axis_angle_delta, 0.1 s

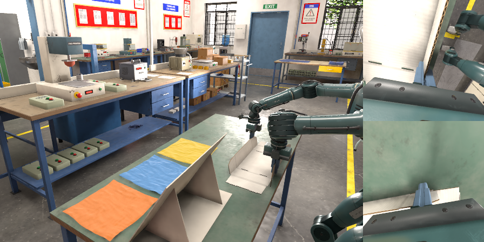R 578 -195 28, 0 1 -100, 0 -100 -1, 0. L 388 64 29, 0 0 -100, -100 1 0, 2. Base. Camera 214 1141 621, 50 -80 -33, -84 -54 1

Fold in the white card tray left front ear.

right position: -1.6 -0.2 -0.2; rotation: 0.04 -0.53 -0.85 0.1; gripper: 0.0
left position: 0.0 0.0 -0.1; rotation: 0.64 0.44 0.64 0.2; gripper: 0.0
base: 0.0 0.0 0.0
